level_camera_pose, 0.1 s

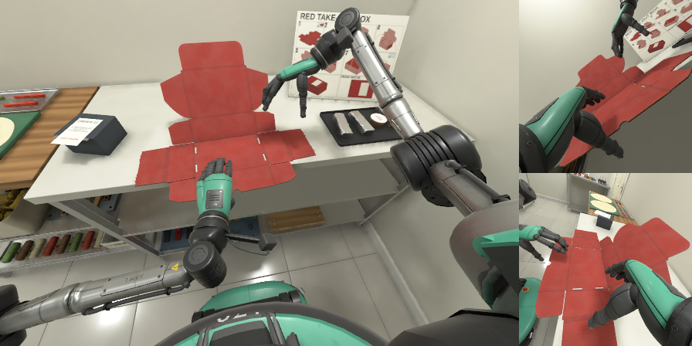R 78 294 454, -12 94 -31, -97 -5 23, 94, tips 15 -8 124, 21 102 126, 4 101 125, -12 102 122, -27 98 106. L -75 400 262, -4 77 64, 5 64 -77, 96, tips 15 12 123, 21 -106 124, 4 -106 125, -13 -107 122, -28 -102 104. Base. Head -11 46. Camera 428, 2 80 61, 100 -2 0
R520574363488594469403495523094t500500500i500500500m500500500r500500500l500500500 L481600315496577564505564423096t500500500i500500500m500500500r500500500l500500500 B500500500 E500500

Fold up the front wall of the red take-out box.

R508580361497599483400497500094i500499500m500500499l499503498 L480601318497572569505569428096l499497498 E499500
